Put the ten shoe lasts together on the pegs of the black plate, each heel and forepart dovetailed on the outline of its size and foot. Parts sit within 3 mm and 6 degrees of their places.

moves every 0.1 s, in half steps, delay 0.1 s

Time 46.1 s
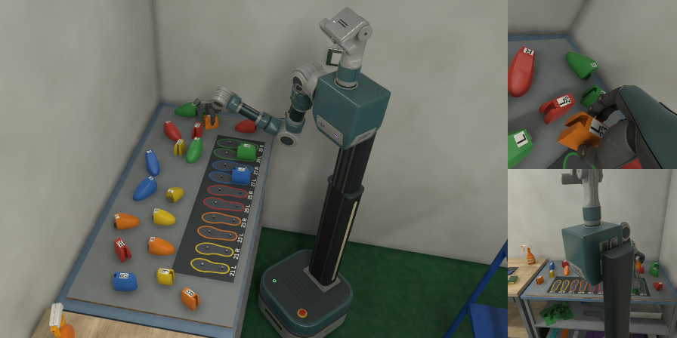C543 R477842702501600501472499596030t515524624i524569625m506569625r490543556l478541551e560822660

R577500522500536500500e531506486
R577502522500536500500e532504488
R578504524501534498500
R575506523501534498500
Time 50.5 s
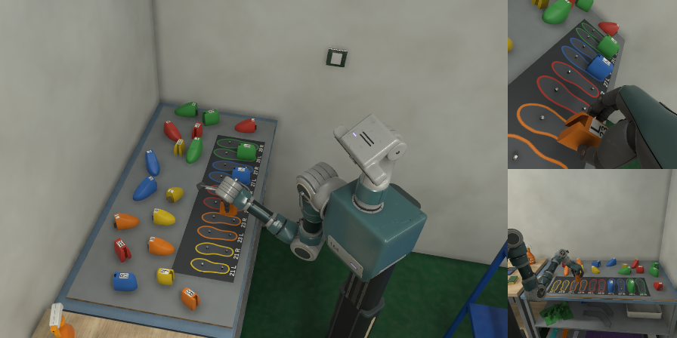C543 R499845572502600502517498598030t515524624i524569625m506569625r490543556l478541551e567824514

B511514500
B507509500
hold
hold
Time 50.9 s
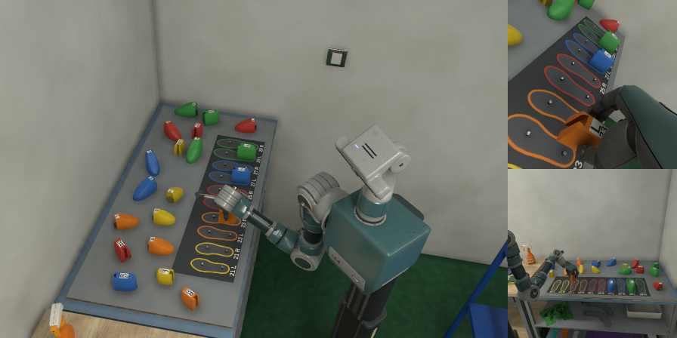C543 R499845564502600502517498598030t516523624i523569625m506569626r490543556l478541551e566824505

hold
hold
hold
hold
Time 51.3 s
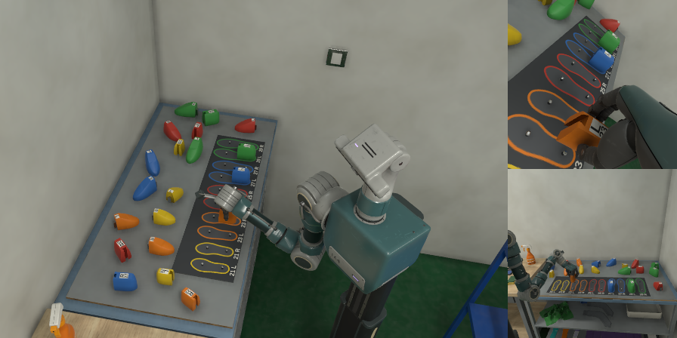C543 R499845564502600501517498598030t516523624i523569625m506569626r490543556l478541551e567824505

hold
hold
R504504489501498498500
R508512479501494496500
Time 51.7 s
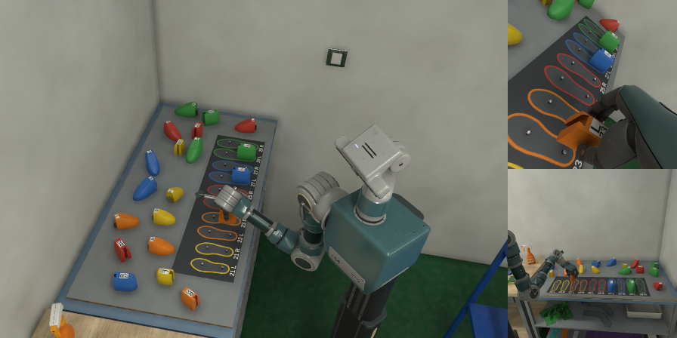C543 R499845564502600502517498598030t516523624i523569625m506569626r490543556l478541551e567824505

R506524483
R503536492
R500540500
R500542500
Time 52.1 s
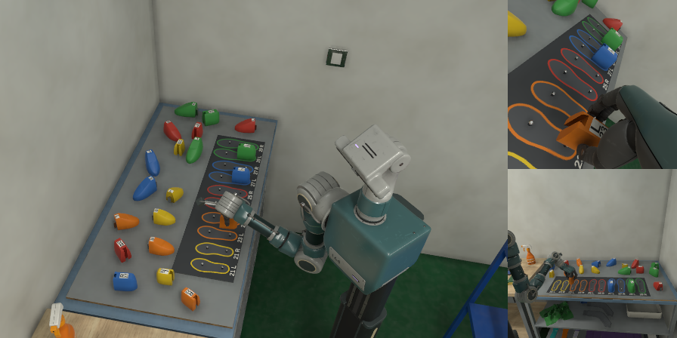C543 R500851561504600502515497599030t516523624i523569625m506569626r490543556l478541551e569825502

R501540498
R503538499t503535487
R503528499
R503518499
